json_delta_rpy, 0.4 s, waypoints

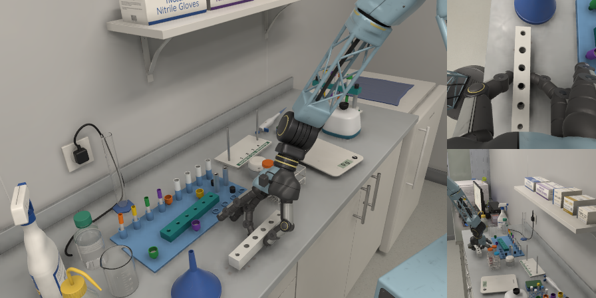R 465 295 938, -18 55 -82, 95 31 0, 26, tips 0 -26 176, 30 109 169, 0 24 178, -30 108 169. Base. Camera -105 710 1592, 76 -43 -50, -52 -85 -5

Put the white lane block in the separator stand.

{"arm": {"position": {"x": 0.6, "y": -0.3, "z": 10.0}, "grip": 0.08, "thumb": {"thumb_x": 0.0, "thumb_y": 13.0, "thumb_z": -4.3}, "index": {"index_x": 0.0, "index_y": -8.3, "index_z": 4.8}, "middle": {"middle_x": 0.0, "middle_y": -22.2, "middle_z": -8.5}, "ring": {"ring_x": 0.0, "ring_y": -11.5, "ring_z": 5.7}}, "base": {"forward": 0.1, "left": 0.0, "turn_left": 0.0}}
